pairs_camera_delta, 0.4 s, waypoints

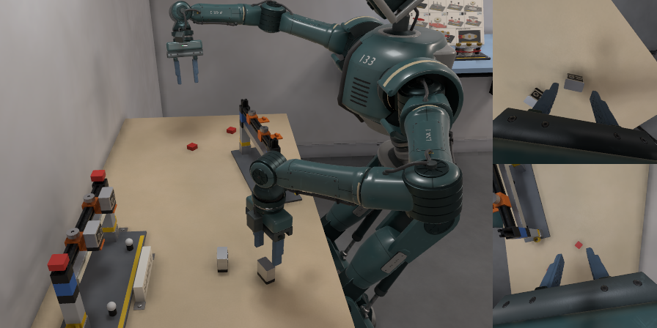R -190 -273 1408, 8 96 27, -96 14 -22, 43. L 47 191 960, 1 86 51, 52 43 -74, 60. Base. Camera 734, -1 -86 -51

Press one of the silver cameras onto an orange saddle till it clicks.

R: position x=+0 y=+0 z=+0 | L: position x=-2 y=+40 z=+24 rotation rx=+0.3 ry=+0.9 rz=+0.1 | base forward=+0 left=+0 turn_left=+0.0
